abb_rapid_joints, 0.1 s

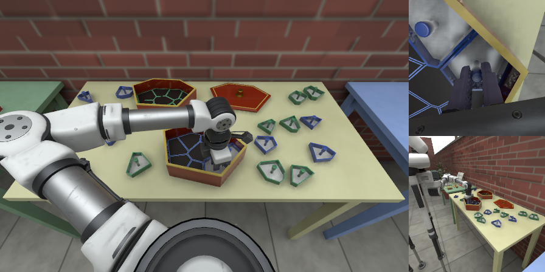R joints -62 100 93 137 85 81 -1, 567 -35 60, 0 0 -100, -96 -29 0, 14. Torso joints 615. Base. Head 0 50. Camera 247 0 582, 65 0 -76, 0 -100 0
MoveAbsJ [-62.4,100.3,92.6,137.2,84.8,80.6,-0.7], vmax, fine, tool0;
g_MoveTo 13.8;
Set_torso [614.7];
Set_base [0.0,0.0,0.0];
Set_head [0.0,49.8];

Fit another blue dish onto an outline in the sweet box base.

MoveAbsJ [-62.5,100.4,92.2,137.2,84.5,80.8,-0.6], vmax, fine, tool0;
g_MoveTo 27.8;
